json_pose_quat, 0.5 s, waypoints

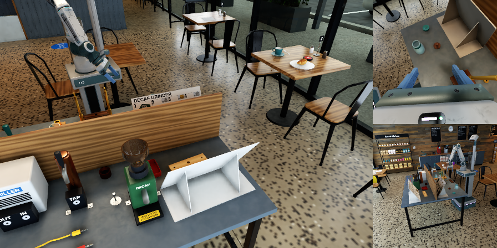R 443 112 298, 26 53 -81, 89 -47 -2, 87. Base. Camera 1895 -177 949, -71 39 -58, 48 87 -1
{"arm": {"position": [0.443, 0.112, 0.298], "rotation": [0.168, -0.816, -0.489, -0.258], "gripper": 0.087}, "base": [0.000, 0.000, 0.000]}

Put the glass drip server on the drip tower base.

{"arm": {"position": [0.438, 0.294, 0.200], "rotation": [0.074, -0.928, -0.294, -0.217]}}
